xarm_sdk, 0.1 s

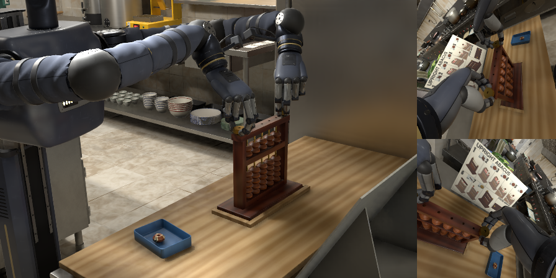R 551 46 230, -1 1 -100, 94 -33 -1, 21, tips 16 30 124, 24 66 125, 6 65 125, -10 42 56, -22 42 51. L 592 219 231, 0 1 -100, -35 94 1, 20, tips 17 -29 124, 24 -64 126, 6 -64 125, -10 -42 56, -22 -41 52. Base. Camera 1025 -986 614, -44 83 -34, 89 46 -3
right.set_servo_cartesian([550.8, 46.3, 230.3, -179.5, -0.3, 70.7])
right.set_gripper_position(184)
right.move_thumb(16.1, 29.6, 123.7)
right.move_index(24.1, 65.8, 125.1)
right.move_middle(6.2, 64.9, 124.7)
right.move_ring(-10.2, 41.5, 56.3)
right.move_little(-21.7, 41.7, 50.9)
left.set_servo_cartesian([592.0, 219.5, 231.2, 179.5, 0.0, -159.6])
left.set_gripper_position(177)
left.move_thumb(16.6, -29.2, 123.8)
left.move_index(23.7, -64.4, 125.8)
left.move_middle(6.0, -64.0, 125.0)
left.move_ring(-10.4, -41.9, 56.2)
left.move_little(-21.6, -40.8, 51.5)
base.move(0.0, 0.0, 0.0)

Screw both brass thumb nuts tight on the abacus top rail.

right.set_servo_cartesian([551.3, 45.9, 231.0, -179.9, 0.1, 46.5])
right.set_gripper_position(53)
right.move_thumb(15.5, 35.1, 122.7)
right.move_index(23.6, 62.8, 124.6)
right.move_middle(6.2, 62.9, 124.2)
right.move_ring(-10.0, 41.4, 56.5)
right.move_little(-21.1, 41.2, 51.0)
left.set_servo_cartesian([592.8, 220.6, 232.2, 179.8, -0.3, -183.5])
left.set_gripper_position(46)
left.move_thumb(14.6, -37.2, 121.8)
left.move_index(23.2, -58.3, 124.3)
left.move_middle(6.0, -59.5, 123.5)
left.move_ring(-10.3, -42.9, 55.4)
left.move_little(-21.5, -41.7, 50.6)
